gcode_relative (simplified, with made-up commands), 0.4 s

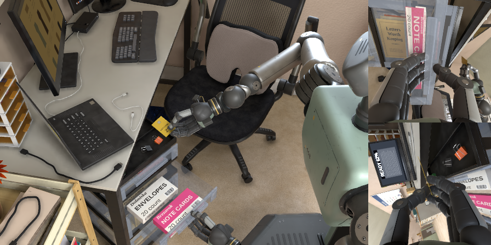R 497 -324 663, 90 23 -38, -37 -9 -93, 0, tips 0 -7 144, 23 3 146, 0 7 147, -23 0 145. L 431 -110 433, 73 -69 4, -3 3 100, 7, tips 0 16 143, 23 -9 147, 0 -9 146, -23 -8 146. Camera 499 616 1614, -3 -71 -70, -100 4 0

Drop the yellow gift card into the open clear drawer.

T1 G91 G1 X0.2 Y56.7 Z-27.5 A-1.2 B3.9 C1.3 S0.0
T1 M100 (middle) 0.0 -1.0 -0.5
T2 G91 G1 X0.0 Y0.1 Z0.0 A0.0 B0.0 C0.0 S0.0
